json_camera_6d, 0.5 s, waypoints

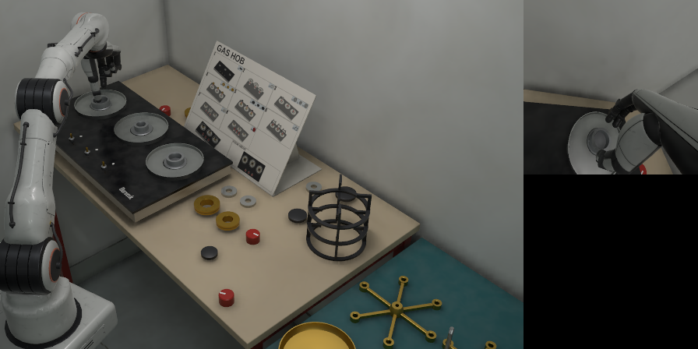R -503 -264 2100, 0 80 60, -14 -59 80, 62, tips 21 24 177, 34 108 178, 9 108 178, -14 57 94, -30 55 84. Base. Camera 1187, 0 -79 -61
{"arm": {"position": [-0.503, -0.264, 2.100], "rotation": [-0.991, 0.081, -0.109, -0.135, -0.590, 0.796], "gripper": 0.062, "thumb": [0.021, 0.024, 0.177], "index": [0.034, 0.108, 0.178], "middle": [0.009, 0.108, 0.178], "ring": [-0.014, 0.057, 0.094], "little": [-0.030, 0.055, 0.084]}, "base": [0.000, 0.000, 0.000]}

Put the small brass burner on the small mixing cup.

{"arm": {"position": [-0.503, -0.264, 2.099], "rotation": [-0.991, 0.080, -0.109, -0.135, -0.590, 0.796], "gripper": 0.092, "thumb": [0.021, -0.010, 0.177], "index": [0.023, 0.144, 0.178], "middle": [0.008, 0.061, 0.114], "ring": [-0.014, 0.057, 0.094], "little": [-0.030, 0.055, 0.084]}, "base": [0.000, 0.000, 0.000]}
